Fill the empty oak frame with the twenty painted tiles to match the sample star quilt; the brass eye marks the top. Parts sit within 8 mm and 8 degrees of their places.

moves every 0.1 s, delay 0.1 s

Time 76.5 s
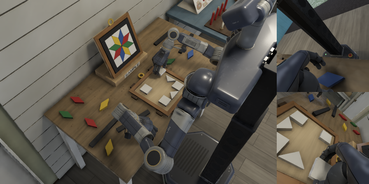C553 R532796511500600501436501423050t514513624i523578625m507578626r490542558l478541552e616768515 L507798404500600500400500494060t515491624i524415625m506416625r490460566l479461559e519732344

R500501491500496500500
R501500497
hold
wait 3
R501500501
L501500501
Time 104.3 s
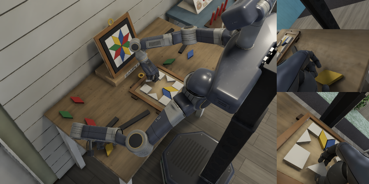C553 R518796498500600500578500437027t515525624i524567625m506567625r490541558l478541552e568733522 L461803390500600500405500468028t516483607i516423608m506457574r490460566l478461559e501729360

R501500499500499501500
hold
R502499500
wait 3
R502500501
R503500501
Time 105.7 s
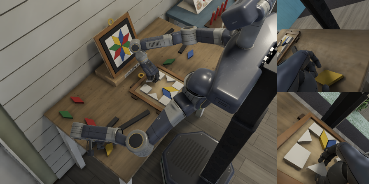C553 R518796498499600500579500438027t515525624i524567625m506567625r490541558l478541552e568734522 L461803390500600500405500468028t516483607i516423608m506457574r490460566l478461559e501729360

R501502500500499499500 L503504498
R501503500 L503504498
R501503500 L502503499
R502503500 L502503500
R502504500 L502503500
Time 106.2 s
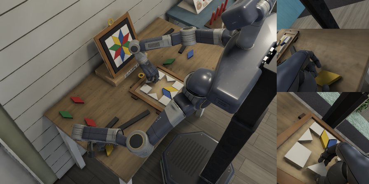C553 R518798498500600500579500439027t515525624i524567625m506567625r490541558l478541552e567734521 L462805389500600500405500468028t516483607i516423608m506457574r490460566l478461559e502731360

R502504500 L502503500
R501504500 L501502501
R501504500
R502504500 L501499500
R502504500
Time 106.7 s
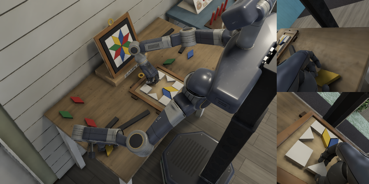C553 R518800498500600500579500439027t515525624i524567625m506567625r490541558l478541552e567734520 L462806389500600500405500468028t516483607i516423608m506457574r490460566l478461559e502731361

R502503500
hold
R501500500
hold
hold
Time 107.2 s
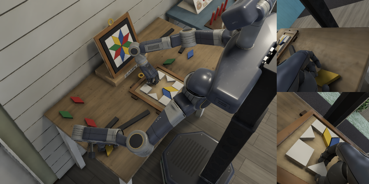C553 R518802498500600500579500439027t515525624i524567625m506567625r490541558l478541552e567735519 L462806389500600500405500468028t516483607i516423608m506457574r490460566l478461559e502731360

R502499500t500503500i499498500m500498500 Lt501494500i500505500
Rt500499500i500499500m500500501 L502500500
Rt500499500i500502500m500502500 Li501505500
Rt500498500i500503500m500503500 Li501505500
Rt500497500i500504500m500504499 Lt500504500i500501500
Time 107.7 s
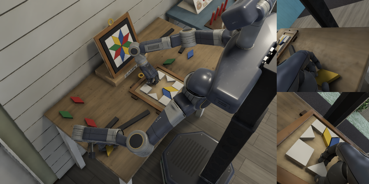C553 R518802498500600500579500439031t515523624i524569625m506569626r490541558l478541552e567735519 L462807389500600500405500468020t516478607i517429608m506457574r490460566l478461559e502731360

Ri500503500 Lt500501499i500502499m500500499r500500499
Ri500502500m500503500r500500502l500499502 Lt500498499i500503498m500500497r500500497l501500497
Ri500502500r500499504l501498503 Lt500496499i501504498
R502497500l501497503 L501496500t500496499i500504499m500500497r500500497
R502494500l500499504 L501491500m500500497r500500497l501499498
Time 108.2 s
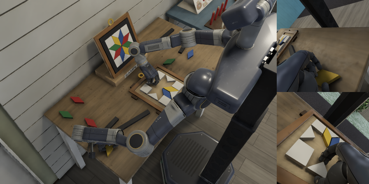C553 R518802498500600500579500439037t515521624i524573625m506573625r490541561l479539555e567735519 L462806389500600500405500468020t516479606i517430607m506457571r490460563l479461557e502731360

R503489501500502500500r500500502 L503485503m500500497l501499498
R505485503500504500500r500500502l500501503 L507480508500498501500i501505499m500500497r500500497l500500498
R509484507500508500500r500500502l501500502e512498517 L512478516500493500500m500500497l500500498e506495489
R514485511500513500500r500500502 L518480527500489500500e508499489
R519490515500518500500r500500502 L524486537500486500500m500499498r500499498l500499499e511507491
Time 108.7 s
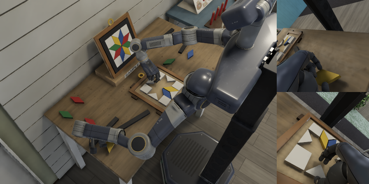C553 R520795501500600500573500432038t515520624i524573625m506573625r490540564l479539559e573735527 L465797394500600499408500461020t517478607i517430608m506456567r490460559l479460554e505729355

R523495518499523500500 L529494546501482500500e513514494
R524498520499525500500 L531498551501480500500e514518497
R525500521500526500500 L532499551500480500500e514519499
R525500521500526500500 L532499551501480500500m500500499r500498499l500499499e512519502
R525500520500526500500 L532500551501479500500e511518504
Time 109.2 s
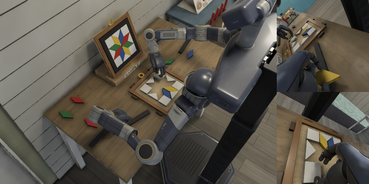C553 R532793511500600500535500406038t515520624i524573625m506573625r490540565l479539559e597744538 L480795421500600499426499432020t517478607i517430608m506455565r490459558l478459553e513738353

R525500520500525500500 L532500552501479500500e508517507
R524500521500525500500 L532500552501480500500
R524500521500525500500 L532500552500480500500
R525499520500526500500 L533500552500480500500
R525499520500526500500 L533500551501480501500
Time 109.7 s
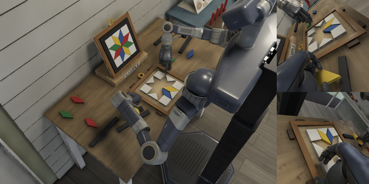C553 R546793524500600500481500402038t515520624i524573625m506573625r490540565l479539559e621753537 L499795453500600499461499408020t517478607i517430608m506455564r490457557l478459552e515747359

R524500520500525500500 L532500551501479501500
R524500520500525499500e533510484 L532502551501479500500
R524500520500525499500e531509482 L531505551501480500500
R524500520500525500500e527511478 L529506547500482501500
R524500520500525500500e523512476 L525507541500484501500
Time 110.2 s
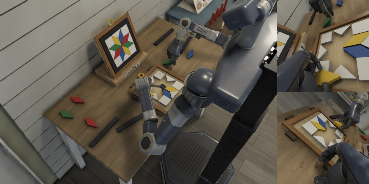C553 R558793535500600500441500419038t515520624i524573625m506573625r490540565l479539559e639760526 L514796478501600500494500400020t517478607i517430608m506455564r490457557l478459552e515759378

R524499520500526500500e520511475 L519507530500487501500
R524499520500526500500 L512506519500491501500
R524499519501525499500 L506504509
R524500519501525499500 L502502502
R523502519500525500500
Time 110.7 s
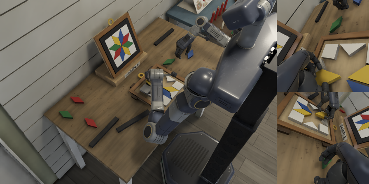C553 R571793546500600500410500457038t515520624i524573625m506573625r490540565l479539559e648766511 L521799491500600500511500401020t517478607i517430608m506455564r490457557l478459552e518764389

R523505520500525500500
R522507519500523499500
R519507515500520499500e490510477
R514506511501516500500e485510480
R509505507501510500500e488507487
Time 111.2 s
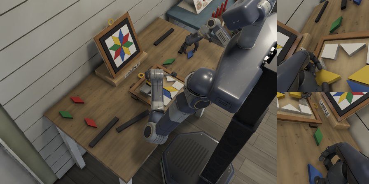C553 R583797557500600499400500500038t515520624i524573625m506573625r490540565l479539559e645772498 L521799491500600500511500401020t517478607i517430608m506455564r490457557l478459552e519764389

R505503503500505500500e493503494
R502501500 L501499500
L501499500500499500500
hold
hold
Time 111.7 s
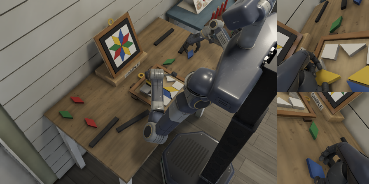C553 R585798558499600499400499507038t515520624i524573625m506573625r490540565l479539559e643772496 L521799491500600500512500401020t517478607i517430608m506455564r490457557l478459552e519764389

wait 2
R499499499 L499500498
R499499498
L500500498
hold
L501499499
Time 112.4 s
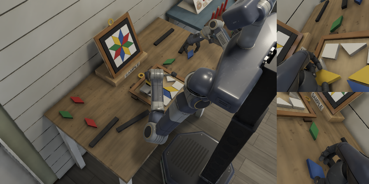C553 R584798558500600499400500507038t515520624i524573625m506573625r490540565l479539559e643772496 L521799490500600500512500401020t517478607i517430608m506455564r490457557l478459552e519764388

hold
Rt500496501i499505501m500496498
Rt500487502i497515502m499483487
Rt500476500i496525500m499473469
Rt501475498i495524498m500476460
Rt500480497i494516497m501488468
